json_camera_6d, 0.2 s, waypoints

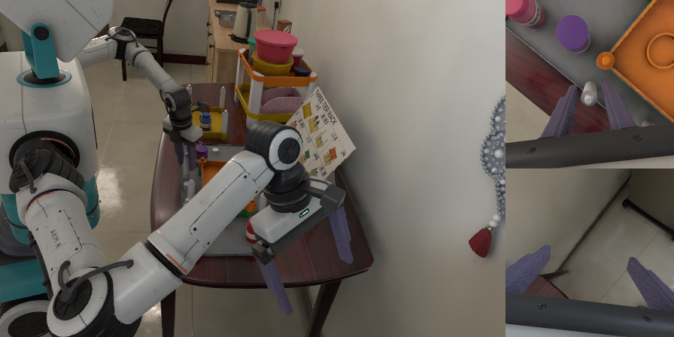R 106 184 659, 30 83 47, -78 50 -38, 128. L -221 -17 1338, -2 72 69, 82 41 -40, 40. Base. Camera 1626, 12 -81 -58
{"right": {"position": [0.106, 0.184, 0.659], "rotation": [0.548, 0.254, -0.797, -0.781, 0.496, -0.379], "gripper": 0.128}, "left": {"position": [-0.221, -0.017, 1.338], "rotation": [0.573, -0.560, 0.598, 0.819, 0.408, -0.403], "gripper": 0.040}, "base": [0.000, 0.000, 0.000]}

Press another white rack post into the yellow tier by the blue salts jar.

{"right": {"position": [0.106, 0.183, 0.659], "rotation": [0.561, 0.248, -0.790, -0.772, 0.501, -0.391], "gripper": 0.128}, "left": {"position": [-0.221, -0.017, 1.338], "rotation": [0.575, -0.562, 0.594, 0.818, 0.409, -0.405], "gripper": 0.010}, "base": [0.000, 0.000, 0.000]}
